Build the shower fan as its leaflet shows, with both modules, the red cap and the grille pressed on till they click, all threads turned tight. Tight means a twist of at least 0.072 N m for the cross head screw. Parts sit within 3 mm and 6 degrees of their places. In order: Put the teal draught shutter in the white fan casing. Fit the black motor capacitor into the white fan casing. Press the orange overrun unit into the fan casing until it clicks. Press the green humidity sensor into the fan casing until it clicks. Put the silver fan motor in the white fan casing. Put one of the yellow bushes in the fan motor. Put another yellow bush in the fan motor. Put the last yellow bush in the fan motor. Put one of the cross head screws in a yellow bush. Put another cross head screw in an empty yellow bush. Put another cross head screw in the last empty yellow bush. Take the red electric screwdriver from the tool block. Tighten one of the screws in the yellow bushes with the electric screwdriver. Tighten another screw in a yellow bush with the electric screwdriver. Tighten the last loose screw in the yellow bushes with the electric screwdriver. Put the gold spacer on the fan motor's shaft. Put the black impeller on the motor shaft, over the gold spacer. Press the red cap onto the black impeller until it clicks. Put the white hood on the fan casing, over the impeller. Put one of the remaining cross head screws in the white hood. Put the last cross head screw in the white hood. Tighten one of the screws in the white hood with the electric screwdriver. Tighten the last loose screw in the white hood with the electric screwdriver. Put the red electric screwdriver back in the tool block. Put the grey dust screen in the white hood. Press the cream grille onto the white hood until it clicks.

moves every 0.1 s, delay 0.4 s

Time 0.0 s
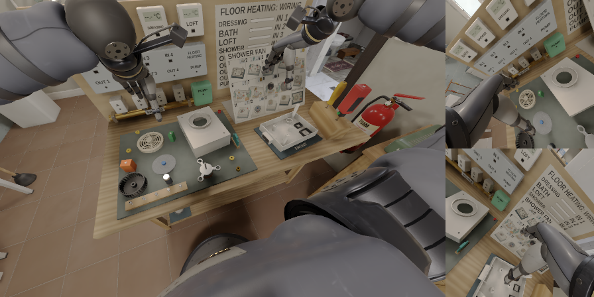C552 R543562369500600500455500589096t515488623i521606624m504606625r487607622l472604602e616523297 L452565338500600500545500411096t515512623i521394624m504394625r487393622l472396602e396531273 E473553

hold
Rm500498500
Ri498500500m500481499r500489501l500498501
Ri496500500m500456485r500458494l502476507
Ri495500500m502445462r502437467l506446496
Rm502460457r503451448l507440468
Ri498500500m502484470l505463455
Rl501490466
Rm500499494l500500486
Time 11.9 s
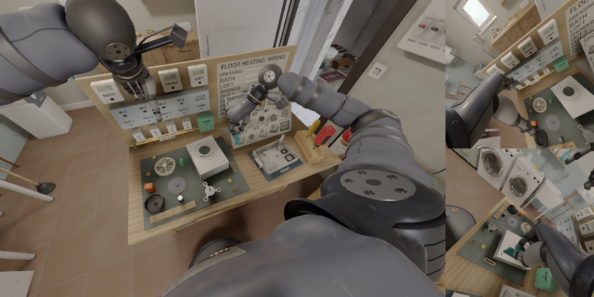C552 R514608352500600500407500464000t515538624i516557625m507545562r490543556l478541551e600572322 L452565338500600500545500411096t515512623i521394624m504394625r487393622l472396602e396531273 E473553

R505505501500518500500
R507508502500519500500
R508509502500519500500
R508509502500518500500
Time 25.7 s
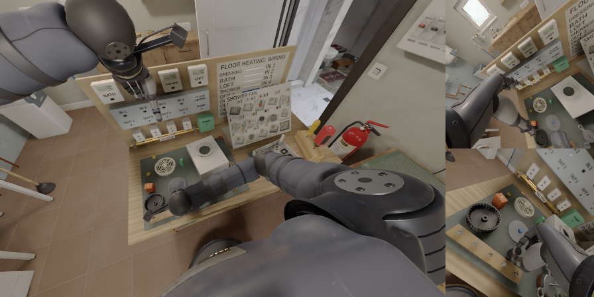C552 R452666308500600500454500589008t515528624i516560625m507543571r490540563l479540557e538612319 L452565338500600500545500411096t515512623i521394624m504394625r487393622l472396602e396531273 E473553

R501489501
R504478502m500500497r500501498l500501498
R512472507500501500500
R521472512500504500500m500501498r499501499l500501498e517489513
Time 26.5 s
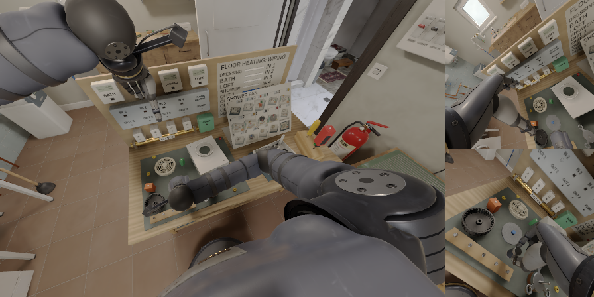C552 R456656311500600500455500589009t515528624i516560625m507544564r490541557l478541552e540610322 L452565338500600500545500411096t515512623i521394624m504394625r487393622l472396602e396531273 E473553

R544498527500519500500e535495501
R545498527500518499500e536494500
R545498527500518499500e535492499
R545498527500518500500e535491498
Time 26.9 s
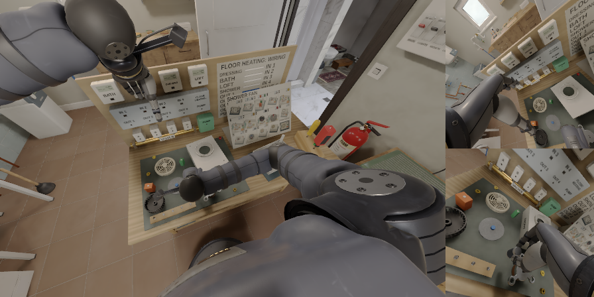C552 R469653319499600500477500597009t515528624i516560625m507545563r490542556l478542551e549608324 L452565338500600500545500411096t515512623i521394624m504394625r487393622l472396602e396531273 E473553

R544498527500519500500e534489498
R544497527501519499500e531487498
R544497527500518499500
R545497527500518500500
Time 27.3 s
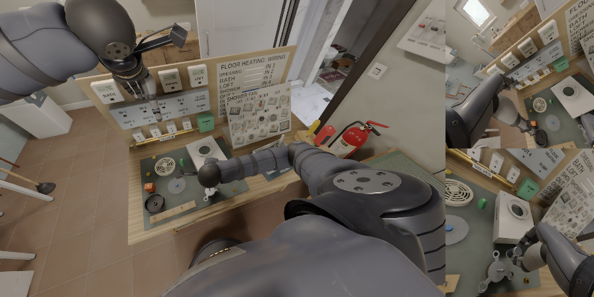C552 R488652330499600500504500600009t515528624i516560625m507545563r490542556l478542551e564605324 L452565338500600500545500411096t515512623i521394624m504394625r487393622l472396602e395531273 E473553

R545496527500518500500
R544496527500519499500
R544496528500519499500e523482497
R544497527500518500500e523481496
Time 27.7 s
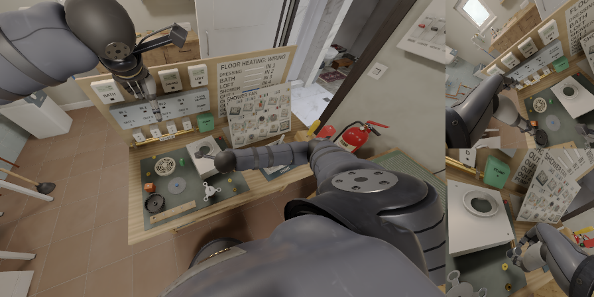C552 R508651342500600500531500595009t515528624i516560625m507545563r490542556l478542551e579600322 L452565338500600500545500411096t515512623i521394624m504394625r487393622l472396602e396531273 E473553

R544497527500518500500e521482495
R544497526500518499500e518484495
R542496526501518499500
R540497524501517500500
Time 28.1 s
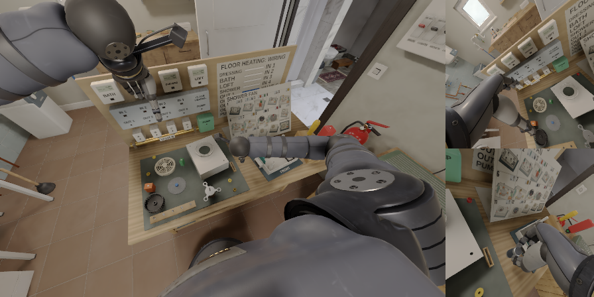C552 R527649354500600500556500583009t515528624i516560625m507545563r490542556l478542551e591593320 L452565338500600500545500411096t515512623i521394624m504394625r487393622l472396602e396531273 E473553

R538500523500516500500
R538502523500515500500
R541503525500516500500
R543504526500518500500
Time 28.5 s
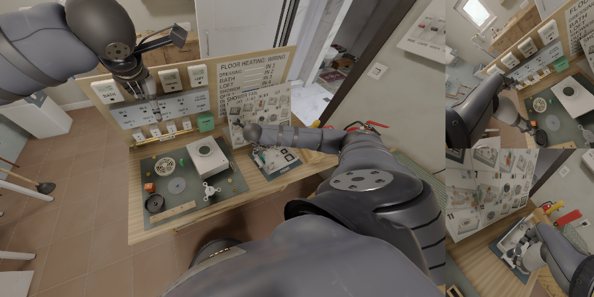C552 R546648365500600500576500564009t515528624i516560625m507545563r490542556l478542551e598586318 L452565338500600500545500411096t515512623i521394624m504394625r487393622l472396602e395531273 E473553

R542504525500518499500
R538504524500516499500e498497504
R530503519501512500500
R521501512501509500500
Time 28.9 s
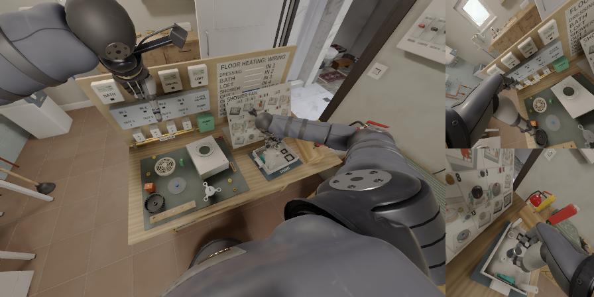C552 R563649376499600500590501544009t515528624i516560625m507545563r490542556l478542551e602582316 L452565338500600500545500411096t515512623i521394624m504394625r487393622l472396602e396531273 E473553

R511500506
hold
hold
R499500499
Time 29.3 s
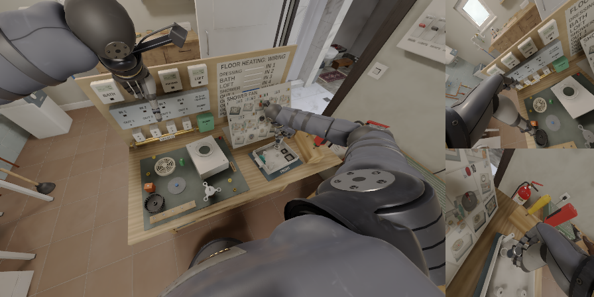C552 R578651385499600500597501524009t515528624i516560625m507545563r490542556l478542551e602581317 L452565338500600500545500411096t515512623i521394624m504394625r487393622l472396602e396531273 E473553

hold
hold
hold
hold
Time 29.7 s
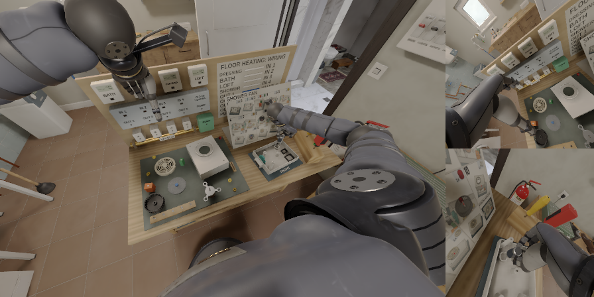C552 R580651386500600500598500521009t515528624i516560625m507545563r490542556l478542551e601581318 L452565338500600500545500411096t515512623i521394624m504394625r487393622l472396602e396531273 E473553

hold
R502506499499500501500
R503513499
R502517499
R501519500
R500517500
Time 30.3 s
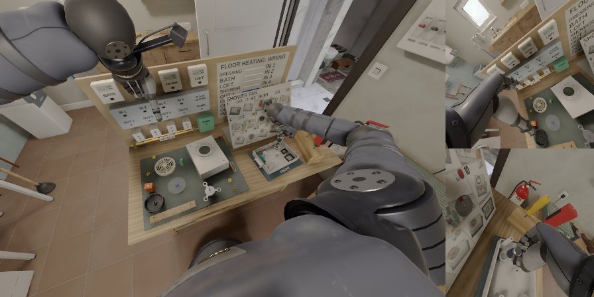C552 R580651386500600500598500522009t515528624i516560625m507545563r490542556l478542551e601581318 L452565338500600500545500411096t515512623i521394624m504394625r487393622l472396602e396531273 E473553

R500513500
R500509500
R500507499
R500507499
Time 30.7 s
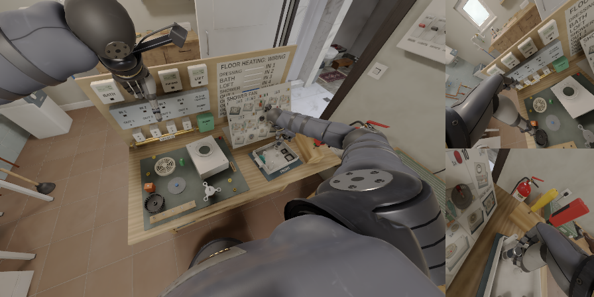C552 R581659386499600499598501522009t515528624i516560625m507545563r490542556l478542551e600584317 L452565338500600500545500411096t515512623i521394624m504394625r487393622l472396602e396531273 E473553

R500507500
R500507500
R500506500
R500504500
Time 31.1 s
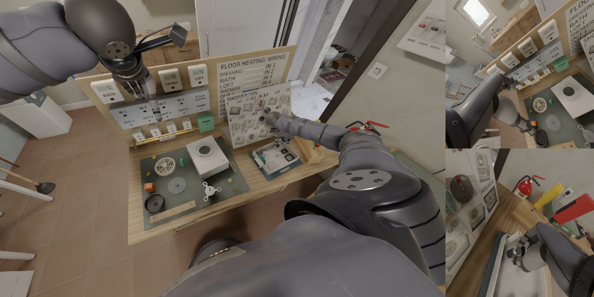C552 R581663386499600499598501522009t515528624i516560625m507545563r490542556l478542551e599586317 L452565338500600500545500411096t515512623i521394624m504394625r487393622l472396602e396531273 E473553

hold
hold
hold
R501496499
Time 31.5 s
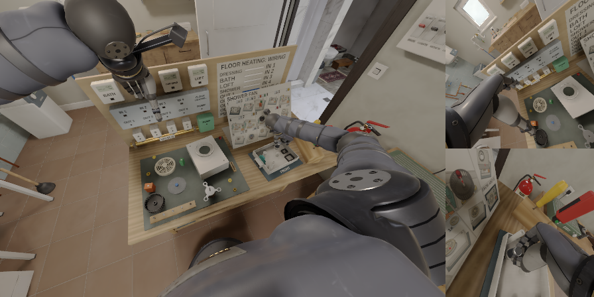C552 R581665386499600500598501521009t515528624i516560625m507545563r490542556l478542551e598587318 L452565338500600500545500411096t515512623i521394624m504394625r487393622l472396602e396531273 E473553

R501488499i501490497r500501500
R500483500
R500483500
R500490500
hold
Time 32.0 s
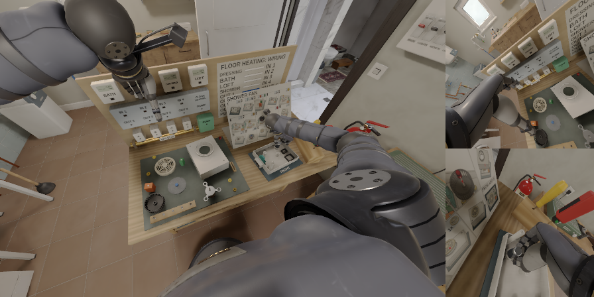C552 R581664386499600500598501521009t515528624i516560625m507545563r490542556l478542551e598587317 L452565338500600500545500411096t515512623i521394624m504394625r487393622l472396602e396531273 E473553

R499500500
hold
hold
hold
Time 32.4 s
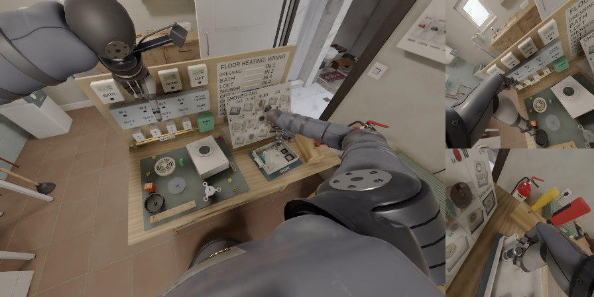C552 R581658386499600500598501522009t515529624i515560625m507545563r490543556l478542551e600585317 L452565338500600500545500411096t515512623i521394624m504394625r487393622l472396602e396531273 E473553

hold
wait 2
R500501500
R499503500
R499506499
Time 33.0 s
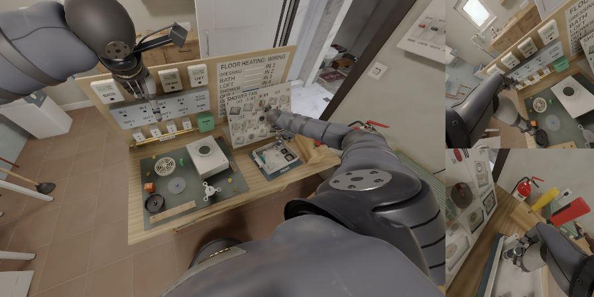C552 R581658386499600500598501522009t515529624i515560625m507545563r490543556l478542551e600585317 L452565338500600500545500411096t515512623i521394624m504394625r487393622l472396602e396531273 E473553

R500507499
R500507500
R500506500
R500506500
R500507500
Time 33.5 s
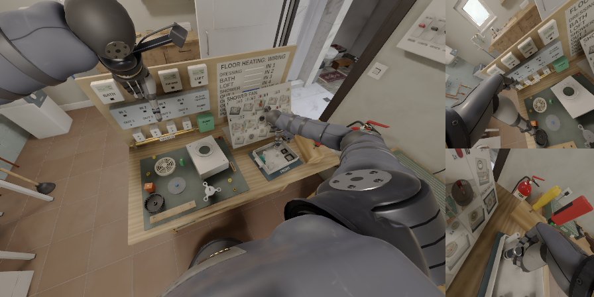C552 R580660386499600499598501521009t515529624i515560625m507545563r490543556l478542551e599585317 L452565338500600500545500411096t515512623i521394624m504394625r487393622l472396602e396531273 E473553

R500507499
R500507499
R500504500
hold
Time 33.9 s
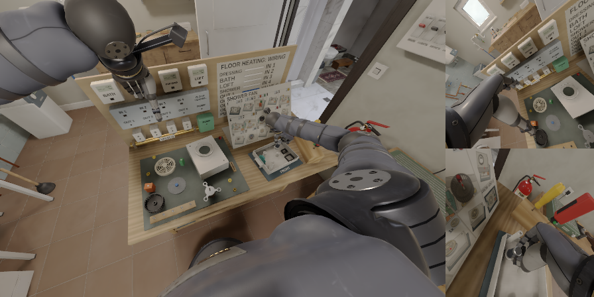C552 R580663386499600500598501521009t515529624i515560625m507545563r490543556l478542551e598587317 L452565338500600500545500411096t515512623i521394624m504394625r487393622l472396602e396531273 E473553

hold
hold
R500495500
R500488499
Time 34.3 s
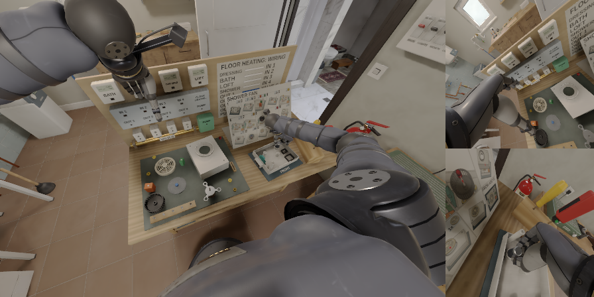C552 R581665386499600500598501521009t515529624i516560625m507545563r490543556l478542551e598588318 L452565338500600500545500411096t515512623i521394624m504394625r487393622l472396602e396531273 E473553

R500483500
R500484500e504490502
R500489500
hold
hold
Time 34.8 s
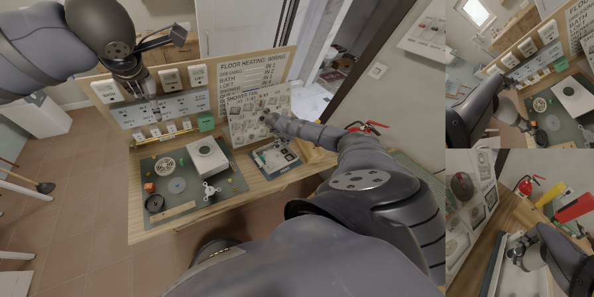C552 R580663386499600500598501522009t515529624i515560625m507545563r490543556l478542551e598587317 L452565338500600500545500411096t515512623i521394624m504394625r487393622l472396602e396531273 E473553

hold
hold
hold
hold
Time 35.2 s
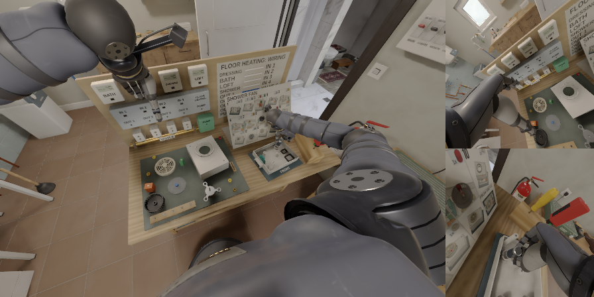C552 R580658386499600500598501522009t515529624i515560625m507545563r490543556l478542551e600584318 L452565338500600500545500411096t515512623i521394624m504394625r487393622l472396602e396531273 E473553

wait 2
R500502500500500499500
R500504500
R500507499
R501508499
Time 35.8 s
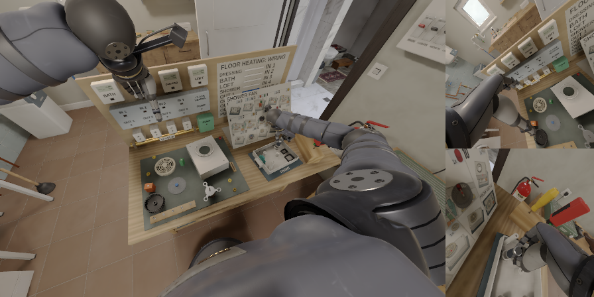C552 R580658386499600500598501521009t515529624i515560625m507545563r490543556l478542551e600584317 L452565338500600500545500411096t515512623i521394624m504394625r487393622l472396602e396531273 E473553

R500508500
R500507500
R500506500
R500506500
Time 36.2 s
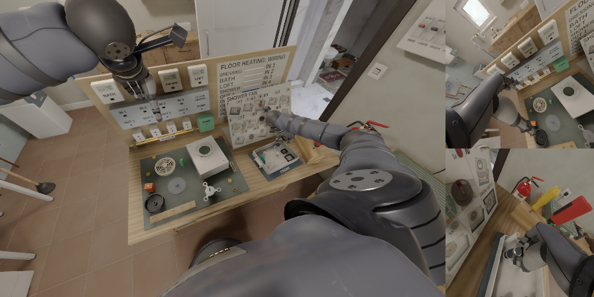C552 R581661385500600499598500521009t515529624i515560625m507545563r490543556l478542551e599585318 L452565338500600500545500411096t515512623i521394624m504394625r487393622l472396602e396531273 E473553

R500507500
R500507500
hold
hold
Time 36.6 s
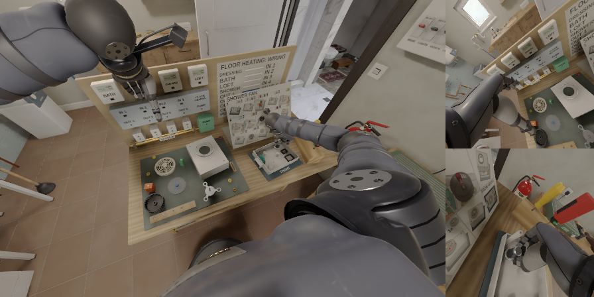C552 R581664386500600500598500521009t515529624i515560625m507545563r490543556l478542551e598587317 L452565338500600500545500411096t515512623i521394624m504394625r487393622l472396602e396531273 E473553

R501504499
hold
R501502499
R501496499
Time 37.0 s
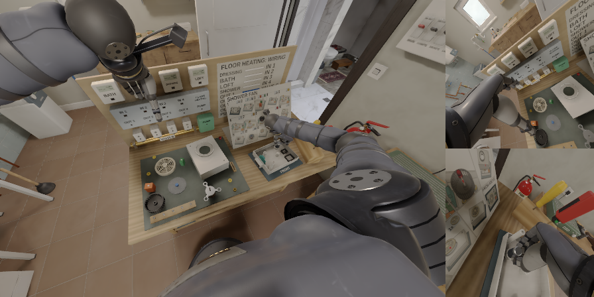C552 R581665386500600500598500521009t515529624i516560625m507545563r490543556l478542551e597588318 L452565338500600500545500411096t515512623i521394624m504394625r487393622l472396602e396531273 E473553

R500489499
R500484500
R500483500
R500489500
hold
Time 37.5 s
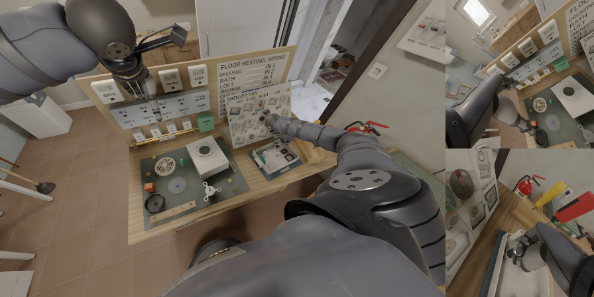C552 R581664386500600500598500522009t515529624i515560625m507545563r490543556l478542551e598587317 L452565338500600500545500411096t515512623i521394624m504394625r487393622l472396602e396531273 E473553

hold
hold
hold
hold
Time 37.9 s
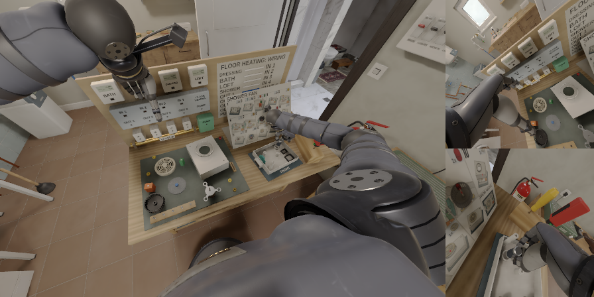C552 R581659386500600500598500522009t515529624i515560625m507545563r490543556l478542551e600585317 L452565338500600500545500411096t515512623i521394624m504394625r487393622l472396602e396531273 E473553

hold
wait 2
R500502500
R500504499500500499500
R500506499
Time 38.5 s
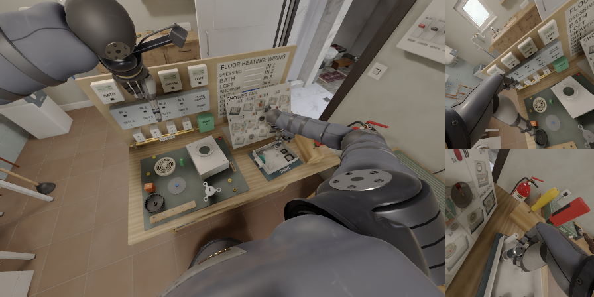C552 R581659386500600500598500521009t515529624i515560625m507545563r490543556l478542551e600585317 L452565338500600500545500411096t515512623i521394624m504394625r487393622l472396602e396531273 E473553

R500507500
R500507500
R500507500
R500507500
R500507500
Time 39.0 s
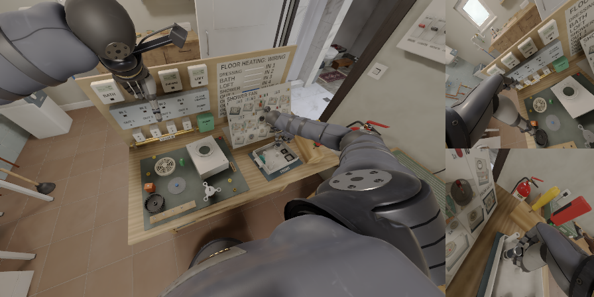C552 R581661385501600499598500522009t515529624i515560625m507545563r490543556l478542551e599586317 L452565338500600500545500411096t515512623i521394624m504394625r487393622l472396602e396531273 E473553

R500507499
R500506499
R500504499
hold
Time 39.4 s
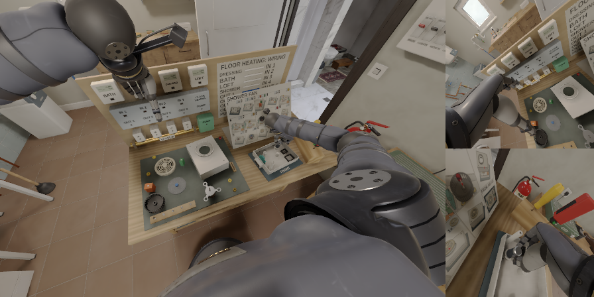C552 R581664386501600499598500522009t515529624i515560625m507545563r490543556l478542551e598587317 L452565338500600500545500411096t515512623i521394624m504394625r487393622l472396602e396531273 E473553

hold
R501497500
R501489499
R500484500
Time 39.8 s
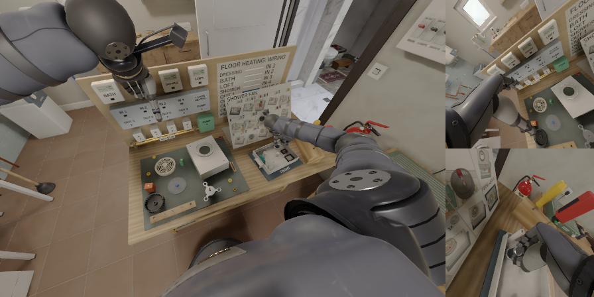C552 R581665386501600500598499521009t515529624i515560625m507545563r490543556l478542551e597588318 L452565338500600500545500411096t515512623i521394624m504394625r487393622l472396602e396531273 E473553

R500484500
R499490499
R500496500
hold
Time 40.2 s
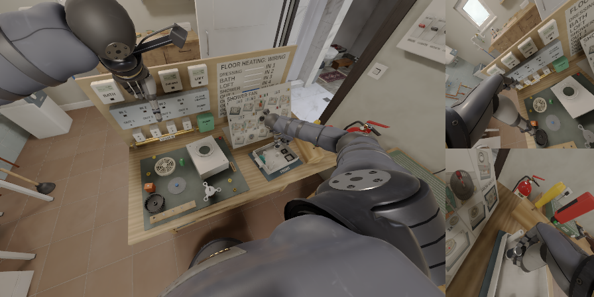C552 R581663385501600500598499522009t515529624i515560625m507545563r490543556l478542551e598587317 L452565338500600500545500411096t515512623i521394624m504394625r487393622l472396602e396531273 E473553

hold
hold
hold
hold
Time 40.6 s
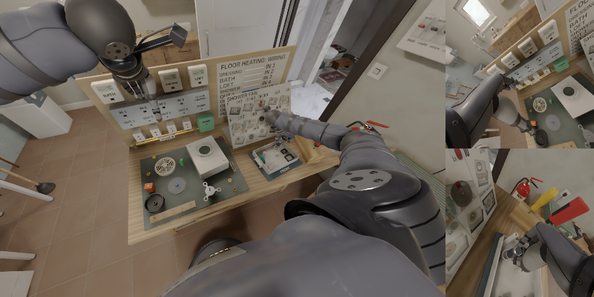C552 R581659386501600500598499521009t515529624i515560625m507545563r490543556l478542551e599586317 L452565338500600500545500411096t515512623i521394624m504394625r487393622l472396602e396531273 E473553

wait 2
R498499500500500499500
R497500500501500498500
R498503500t500513497
R500507499500500499500
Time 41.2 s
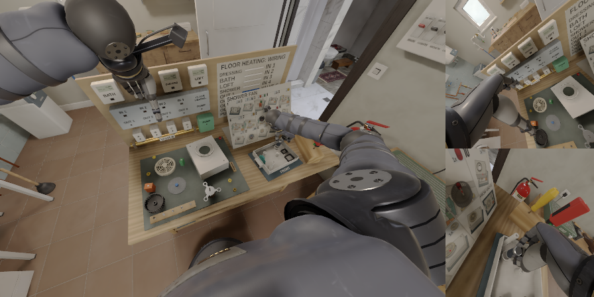C552 R581659386501600500598499521009t515529624i515560625m507545563r490543556l478542551e599586317 L452565338500600500545500411096t515512623i521394624m504394625r487393622l472396602e396531273 E473553

R500507500
R500506500
R500506500
R500507499
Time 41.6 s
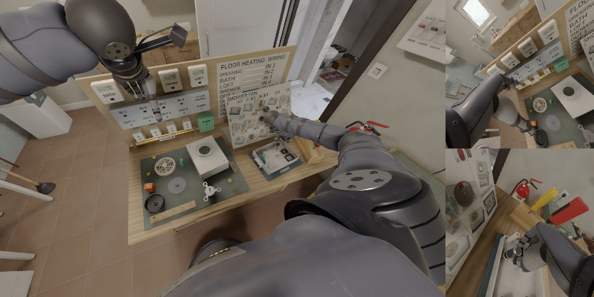C552 R580660386502600500598497521009t515529624i515561625m507545563r490543556l478542551e598586318 L452565338500600500545500411096t515512623i521394624m504394625r487393622l472396602e396531273 E473553

R500507499e498500502
R500507500
hold
hold
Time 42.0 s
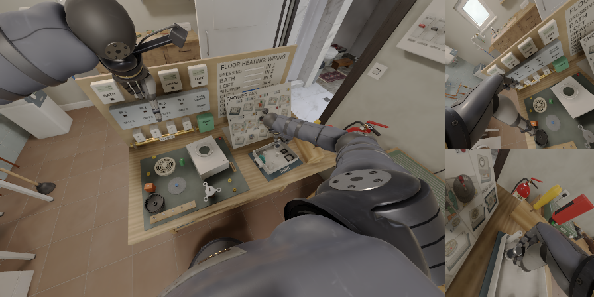C552 R580663386503600500598497522009t515529624i515561626m507545563r490543556l478542551e597588318 L452565338500600500545500411096t515512623i521394624m504394625r487393622l472396602e396531273 E473553

hold
Rt501509498i501492498
Rt500503499i500497499
Rt500499500i500501500
Rt500498500i500502500
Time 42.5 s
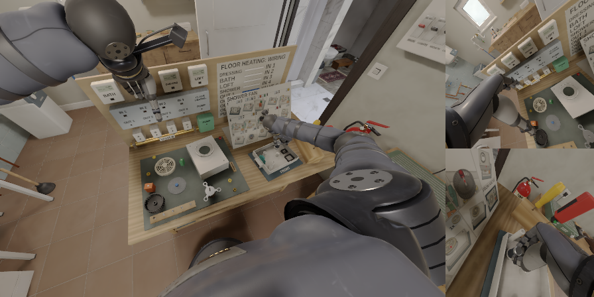C552 R580665386503600500598497521009t514529624i515561626m507545563r490543556l478542551e596588318 L452565338500600500545500411096t515512623i521394624m504394625r487393622l472396602e396531273 E473553

Rt500497500i500503500
Rt500496500i500504500
Rt501496500i500506500m500500502r500498503l500498504
Rt501499500m500499507r500497504l500499503
Rm499499509r500498507l501498505
hold
R500498500m500500504r500499503l500500502
